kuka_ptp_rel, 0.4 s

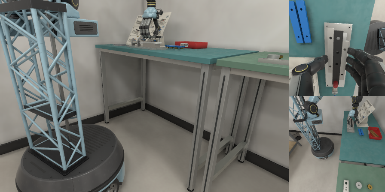R joints -32 50 -72 117 57 60 130, 593 -198 943, -1 -1 -100, -95 32 0, 51, tips 0 -38 176, 30 37 178, 0 37 178, -30 37 178. Torso joints 480. Base. Camera -510 -825 951, 80 49 -35, 53 -85 1

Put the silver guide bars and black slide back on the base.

PTP_REL {A1 0.40, A2 0.29, A3 0.61, A4 0.14, A5 0.50, A6 -0.47, A7 -0.37}
GRIP(36.0)
